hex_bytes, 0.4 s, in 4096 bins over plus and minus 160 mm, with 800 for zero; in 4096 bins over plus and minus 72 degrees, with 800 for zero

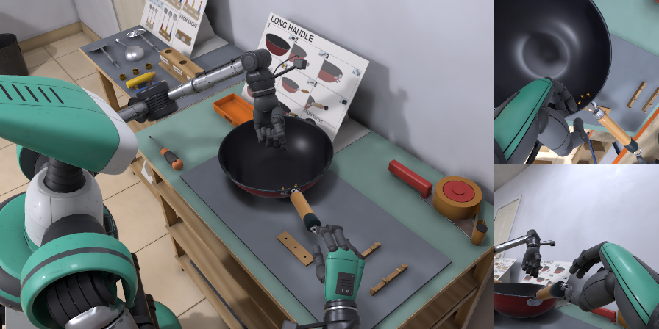R 85 773 593, -20 31 93, 34 -87 37, 24, tips 15 27 125, 24 66 125, 6 66 125, -10 40 66, -21 39 60. L 26 766 874, 16 37 -91, -5 -92 -39, 5, tips 18 -32 107, 18 -62 108, 6 -44 74, -10 -41 66, -21 -39 60. Base. Camera 952, -5 68 73, 100 8 0

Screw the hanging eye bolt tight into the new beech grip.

8048057FA7FA7FE7EDC04800800800800800800800800800800800800800800800800800800800800800F2E800800800800800800800800800800800800800800800800800800
